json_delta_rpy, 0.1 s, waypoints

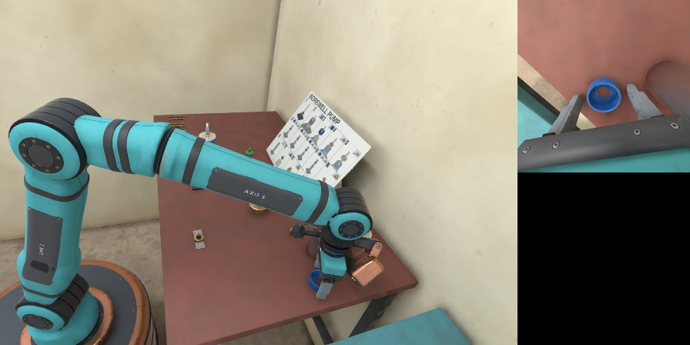R 793 -72 22, 0 0 -100, 14 99 0, 75. Camera 559 -475 624, 9 81 -58, 99 -4 11

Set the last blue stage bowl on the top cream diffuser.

{"arm": {"position": {"x": -0.1, "y": 0.0, "z": -0.1}, "rotation": {"roll": -0.2, "pitch": 0.2, "yaw": 0.0}, "grip": 0.42}}
